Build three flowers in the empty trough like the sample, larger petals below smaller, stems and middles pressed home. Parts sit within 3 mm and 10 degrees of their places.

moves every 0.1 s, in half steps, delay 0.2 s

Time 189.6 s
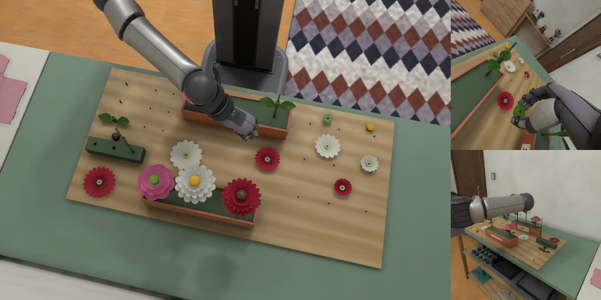C571 R507726344499600499591500459019t513522605i520553605m505554606r492535550e436675405

R577408555502522500500e521430506
R568416550500518498500e521440506
R559430544500514498500
R548450538
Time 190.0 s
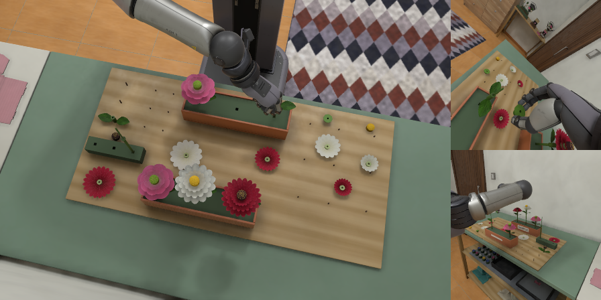C571 R520710353499600500585501447019t513522605i520553605m505554606r492535549e439661405

R538470534500506500500
R526488521
R515502509
hold
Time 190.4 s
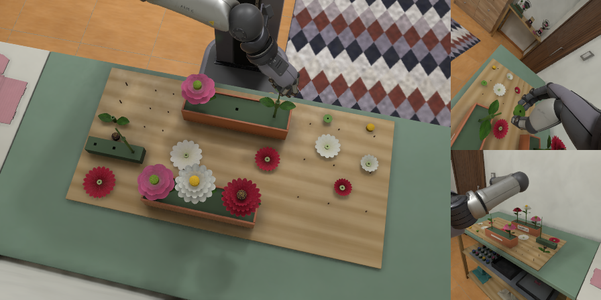C571 R528702359500600500582500443019t513522605i520553605m505554606r492535549e443652406

R502506498
hold
R504502501
R504502501
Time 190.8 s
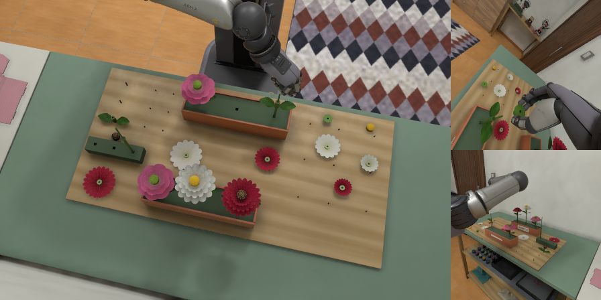C571 R529702360500600500582500442019t513522605i520553605m505554606r492535549e444652406

hold
hold
hold
hold
R504502501
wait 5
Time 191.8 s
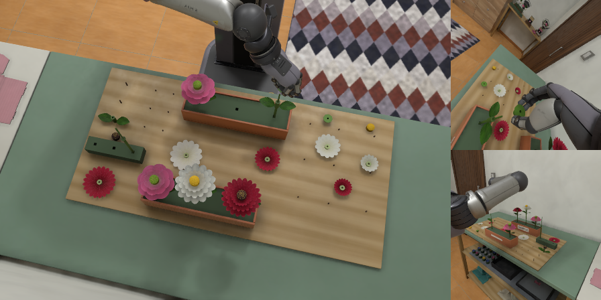C571 R529703359500600500582500442019t513522605i520553605m505554606r492535549e445652406

hold
R502512509
R501524515
R501534515
R500536512e486520497
R503532507
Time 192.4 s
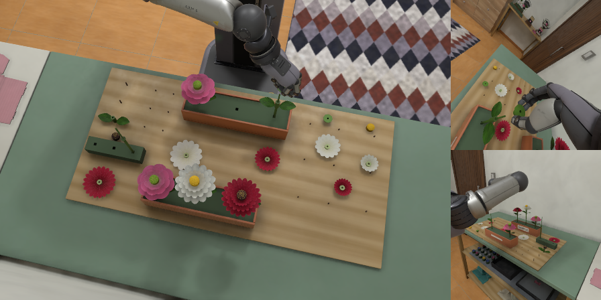C571 R529704360500600500582500442019t513522605i520553605m505554606r492535549e444652406

R503528505
R504522503
R502520502
R502518502
